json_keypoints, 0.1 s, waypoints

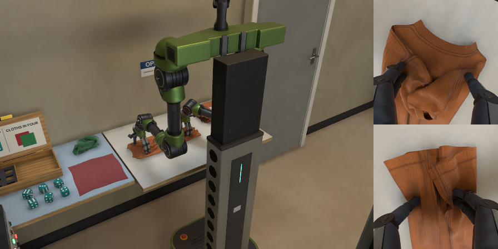R 484 -83 819, -1 1 -100, -100 0 1, 64, tips 0 -40 145, 12 41 146, -12 41 147. L 485 238 820, 0 0 -100, 98 21 0, 115, tips 0 66 147, 12 -67 148, -12 -66 148. Base. Camera -1079 842 1981, 73 -44 -52, -52 -85 -1
{"right": {"points": [485.2, -84.0, 939.2, 525.8, -82.9, 818.7, 441.8, -82.7, 819.7], "thumb": [0.0, -40.4, 145.3], "index": [11.5, 40.8, 146.5], "middle": [-11.5, 40.6, 146.6]}, "left": {"points": [485.2, 237.7, 939.7, 551.4, 251.9, 819.7, 418.9, 223.9, 819.7], "thumb": [0.0, 66.2, 147.2], "index": [11.5, -66.6, 147.9], "middle": [-11.5, -65.9, 147.7]}, "base": [0.0, 0.0, 0.000]}

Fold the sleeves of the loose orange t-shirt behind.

{"right": {"points": [483.9, -83.7, 937.2, 521.7, -82.9, 816.6, 442.1, -82.7, 817.9], "thumb": [0.0, -38.8, 145.5], "index": [11.5, 39.0, 146.6], "middle": [-11.5, 37.5, 146.8]}, "left": {"points": [483.1, 238.3, 938.1, 551.3, 252.5, 818.4, 416.0, 223.6, 817.8], "thumb": [0.0, 68.3, 146.2], "index": [11.5, -67.6, 146.9], "middle": [-11.5, -67.1, 147.4]}, "base": [0.6, -0.7, -0.001]}
